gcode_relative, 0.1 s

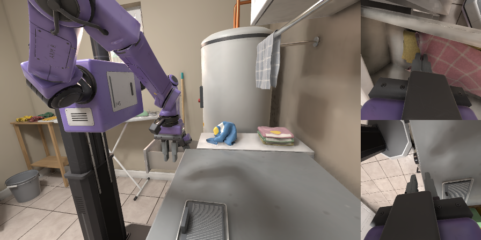R 347 -125 953, -3 -1 -100, 100 -2 -3, 20. L 339 287 759, 35 0 -94, -94 3 -35, 5. Base. Camera 508 -629 1222, -22 94 -25, 98 21 -6

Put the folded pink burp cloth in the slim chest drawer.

T2 G91 G1 X0.4 Y-0.3 Z-0.7 A-0.3 B-0.4 C0.4 S0.0
